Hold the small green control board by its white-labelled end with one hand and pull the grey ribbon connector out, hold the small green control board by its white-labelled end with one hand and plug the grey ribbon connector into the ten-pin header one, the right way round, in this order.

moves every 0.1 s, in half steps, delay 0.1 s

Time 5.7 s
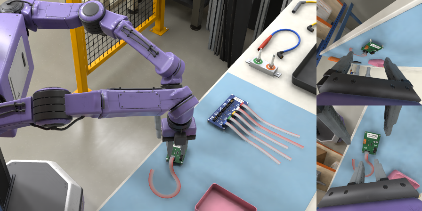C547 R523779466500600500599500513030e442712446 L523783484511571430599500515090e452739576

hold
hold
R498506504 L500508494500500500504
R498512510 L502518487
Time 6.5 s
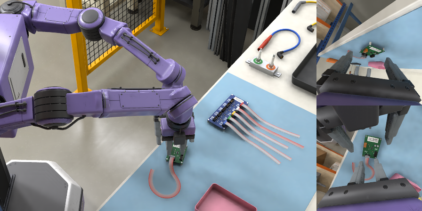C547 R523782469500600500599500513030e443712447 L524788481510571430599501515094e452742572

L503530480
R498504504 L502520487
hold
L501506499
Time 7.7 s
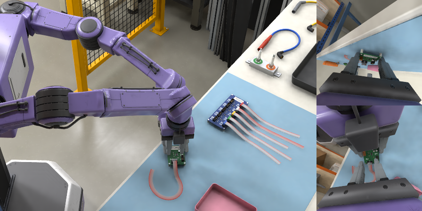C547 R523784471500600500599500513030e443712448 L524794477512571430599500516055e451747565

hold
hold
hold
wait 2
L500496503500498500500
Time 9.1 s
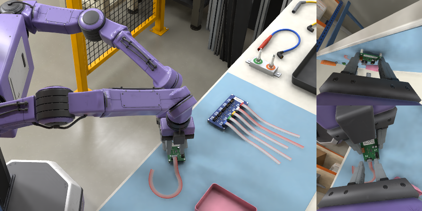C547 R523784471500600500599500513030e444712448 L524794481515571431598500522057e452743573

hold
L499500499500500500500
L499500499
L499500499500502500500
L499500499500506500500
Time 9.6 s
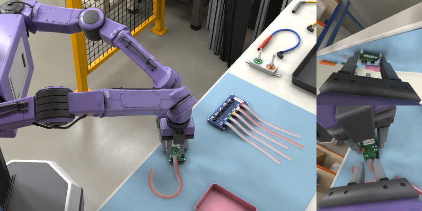C547 R523784471500600500599500513030e444712448 L524794481516571431598500522063e452743573

L500500497500510500500
L500500497500514500500
L500500497500512500500
L497500497500510500500
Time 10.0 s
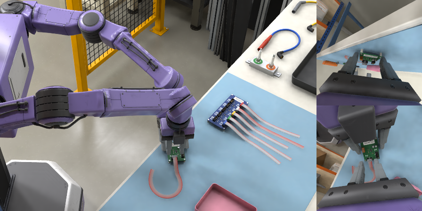C547 R523784471500600500599500513030e443712448 L524794480511571430599500516063e452746570

hold
hold
L500500500
L500500500500500500460
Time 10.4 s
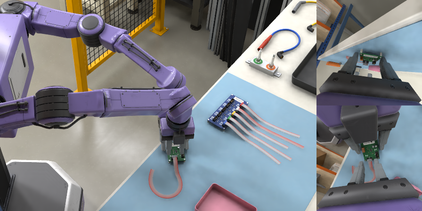C547 R523784471500600500599500513030e443712448 L524794480509571430599500513063e451747568

L500500500500500500460
L500500500500500500460
L500500500500500500490
L500500500500500500490
L500500500500500500490
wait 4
R500504500
R501510499
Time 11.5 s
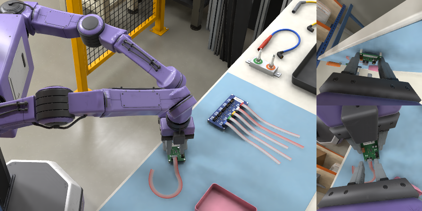C547 R523784471500600500599500513030e444712448 L524794480509571430599500513054e451747568

R500520497
R500526497
R499528499
R500528500500500500494
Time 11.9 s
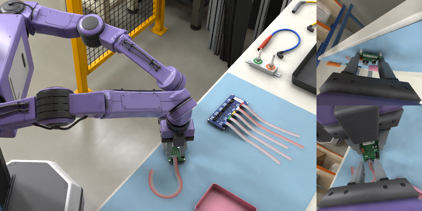C547 R523787470500600500599500513030e444714448 L524794480509571430599500513054e451747568

R500522500
R500516500
hold
hold
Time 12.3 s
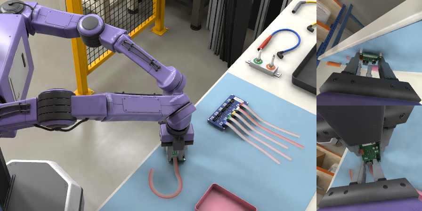C547 R523791470500600500599500513024e445715448 L524794480509571430599500513054e451747568

hold
R500500500500500500476
hold
hold
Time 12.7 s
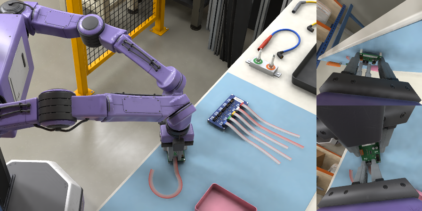C547 R523791470500600500599500513016e445715448 L524794480509571430599500512054e451747568

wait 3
L500508500
L500516500
R500498500 L500520500
R500498500 L500526500
R500494500 L500528500
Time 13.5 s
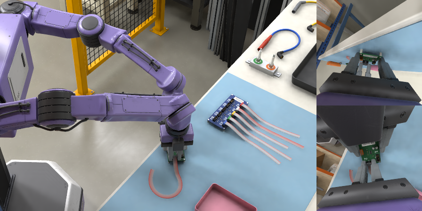C547 R523791470500600500599500513016e445715448 L523794480509570429599500512054e451747568

R500490500 L500530500
R500486500
R500484500
R500482500
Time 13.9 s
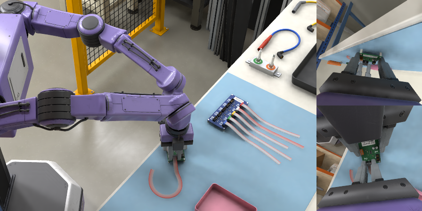C547 R523790470501600500599499513016e445714448 L523794480509569428599500512054e452748569

R501484499
hold
hold
hold
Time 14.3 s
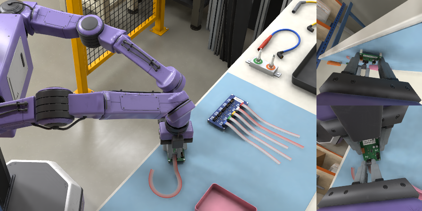C547 R522788470500600500599500513016e444714448 L523794480509569428599500512054e452748568

hold
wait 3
R508504500
R510506502
hold
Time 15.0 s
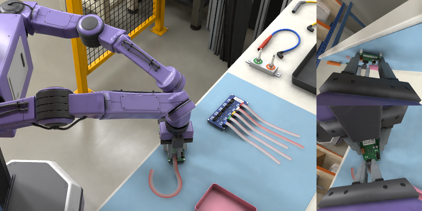C547 R522788470500600500599500513016e445714449 L523794480509569428599500513054e452748569

hold
hold
hold
R506502497 L500522500
L500514500
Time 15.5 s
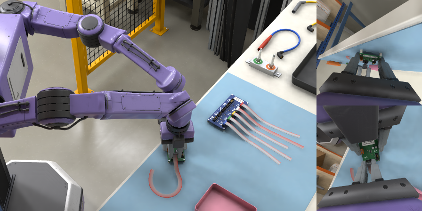C547 R523788471500600500599500513016e445714449 L523794480510569428599500513054e452748569

R504500499 L500508500
R503498500 L501502501504500502510
L501500501504500502509
R501498499500496500500
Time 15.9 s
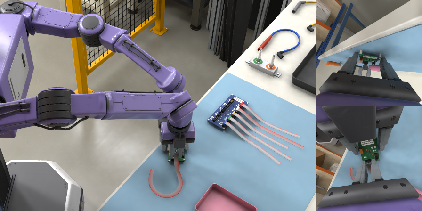C547 R523788470500600500599500513016e445714449 L524794480509570429599500513063e452747569

R501498501500480500500 L499496501
R503498503500460500500e505512490 L497498506
R505500506500440500500 L497500511
R508500506500428500500 L497500514
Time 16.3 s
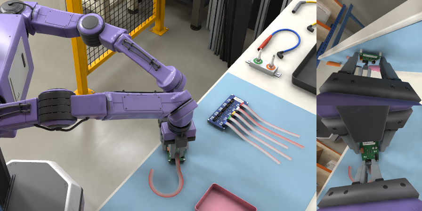C547 R524787471500600500596500527016e445715449 L523794481509570430599500513063e452746569

R513498507500420500500 L498500513
R514498509500418500500 L498498510500500500460
R514500509500416500500 L500500506500500500460
R514502509500416500500e513528499 L501500504500500500460
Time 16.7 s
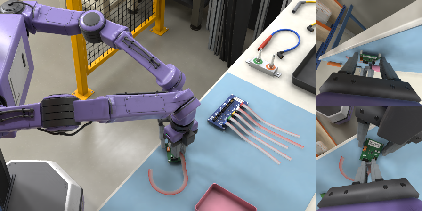C547 R526787472500600500570500572016e447719448 L523793483509571430599500513054e452745572

R514504509500416500500 L501500501500500500490
R511506509500416500500 L500500500500500500490
R511506509500418500500 L500500500500500500490
R510504507499418499500
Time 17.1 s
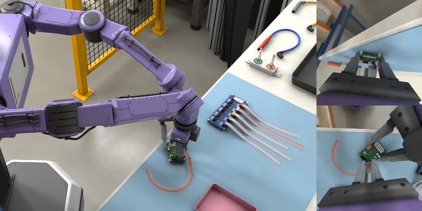C547 R528788473500600500533500594016e449723448 L523794483509571430599500513054e452745572

R507504504500428500500
R506502503500440500500
R503502503500464500500
R501502501500482500500
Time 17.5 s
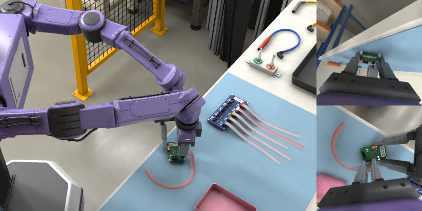C547 R529788474500600500492500600016e450726449 L523794483509571430599500513054e452745572

R500500500
hold
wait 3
R497498500
R494496500
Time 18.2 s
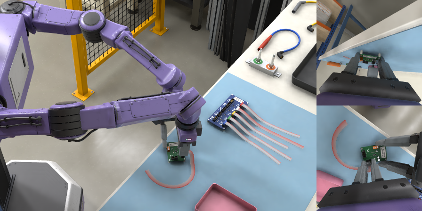C547 R529789474500600500488500599016e450726449 L523794483509571430599500513054e452745572

R494496500
hold
hold
R500502500
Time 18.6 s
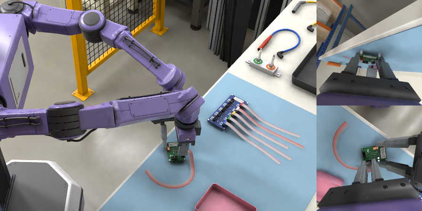C547 R529788474500600500488500599016e449725448 L523794483509571430599500513054e452745572

R501504501
R503506503500498500500
R503506503
R503508503
R501510501
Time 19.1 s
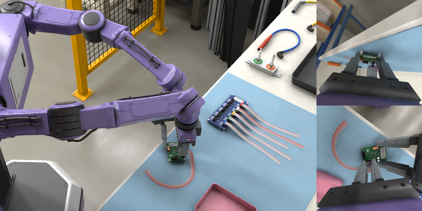C547 R529789475500600500487500599016e450726449 L523794483509571430599500513054e452745572

R500512500
R500516500e499510493
R500520500
R500522500500500500500
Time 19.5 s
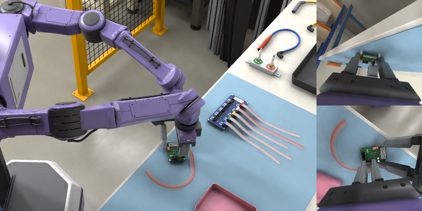C547 R529790475500600500487500599016e450727448 L523794483509571430599500513054e452745572

R500526500
R500526500
R500526500
hold
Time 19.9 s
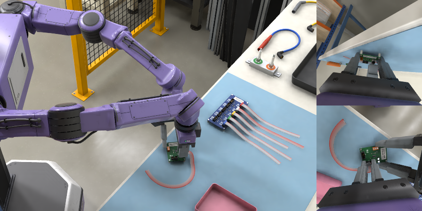C547 R529791475501600500487500599016e450727448 L523794483509571430599500513054e452745572

R499514499
R499508499
R500502500
R500496500 L500500500
R500494500
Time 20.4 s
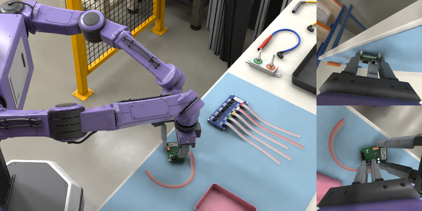C547 R529791475500600500487500599016e450727448 L523794483509571430599500513054e452745573

hold
hold
hold
hold
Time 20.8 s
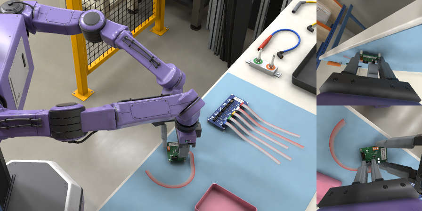C547 R529791475500600500487500599016e450727448 L523793483509570429599500513054e452745573

R500502500
R500504500500500500510 L499504501501500501516
R499504499500500500509
L499500499
hold
